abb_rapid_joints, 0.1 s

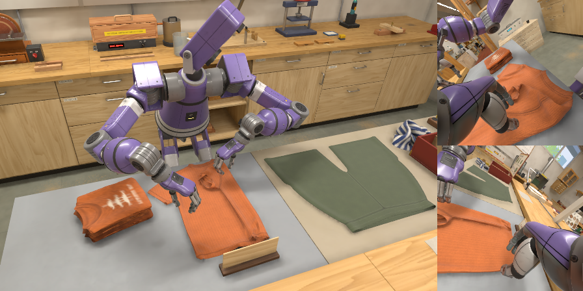R joints 94 45 -46 90 88 -79 -28, 571 -167 942, 1 2 -100, 44 90 2, 32, tips 15 23 125, 21 70 125, 4 70 126, -12 71 121. L joints 80 53 -58 135 78 -67 -11, 351 56 867, 1 -2 -100, -12 99 -2, 30, tips 15 -25 124, 21 -69 126, 4 -69 125, -13 -70 122. Torso joints 360. Base. Camera 1309 -327 1721, -76 28 -58, 33 94 2
T_ROB_R: MoveAbsJ [94.3,44.9,-46.4,89.9,88.2,-79.0,-28.3], vmax, fine, tool0;
T_ROB_R: g_MoveTo 32.3;
T_ROB_R: Set_thumb [15.2,23.1,124.7];
T_ROB_R: Set_index [20.8,70.4,125.2];
T_ROB_R: Set_middle [4.4,70.5,125.6];
T_ROB_R: Set_ring [-12.3,70.6,121.4];
T_ROB_L: MoveAbsJ [80.2,52.8,-58.1,135.4,77.5,-67.0,-10.5], vmax, fine, tool0;
T_ROB_L: g_MoveTo 29.5;
T_ROB_L: Set_thumb [14.7,-24.7,124.5];
T_ROB_L: Set_index [20.8,-69.3,125.6];
T_ROB_L: Set_middle [4.1,-69.2,125.2];
T_ROB_L: Set_ring [-12.6,-69.6,121.5];
Set_torso [360.2];
Set_base [0.0,0.0,0.0];

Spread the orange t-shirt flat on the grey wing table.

T_ROB_R: MoveAbsJ [95.0,42.7,-46.5,84.9,88.2,-79.0,-32.5], vmax, fine, tool0;
T_ROB_R: g_MoveTo 32.2;
T_ROB_R: Set_thumb [15.1,22.3,124.7];
T_ROB_R: Set_index [20.8,70.3,125.2];
T_ROB_R: Set_middle [4.4,70.4,125.7];
T_ROB_R: Set_ring [-12.6,71.3,121.8];
T_ROB_L: MoveAbsJ [78.7,52.0,-60.1,136.6,77.1,-67.1,-13.8], vmax, fine, tool0;
T_ROB_L: g_MoveTo 29.7;
T_ROB_L: Set_thumb [15.0,-24.2,125.0];
T_ROB_L: Set_index [20.8,-69.5,125.6];
T_ROB_L: Set_middle [4.1,-69.6,125.7];
T_ROB_L: Set_ring [-12.6,-69.6,121.6];
